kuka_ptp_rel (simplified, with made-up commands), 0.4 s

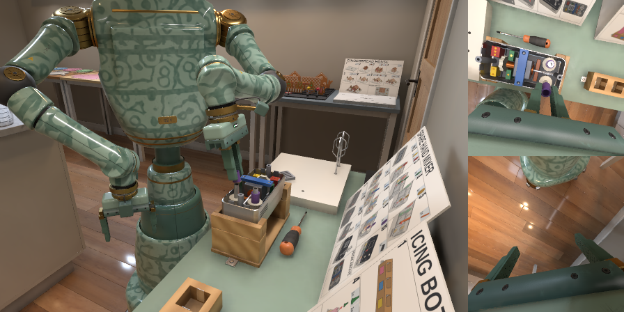R joints 71 25 -119 88 -131 62 -120, 386 -140 774, 0 0 -100, 0 100 0, 110. L joints 61 12 -56 79 90 -136 -34, 540 111 992, 15 16 -98, 73 -69 0, 18. Torso joints 411. Base. Camera 1118 -67 1283, -88 27 -38, 29 96 0

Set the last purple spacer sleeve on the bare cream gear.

L: PTP_REL {A1 -0.65, A2 -0.40, A3 -0.29, A4 -0.70, A5 -2.27, A6 1.65, A7 -1.27}
L: GRIP(8.5)
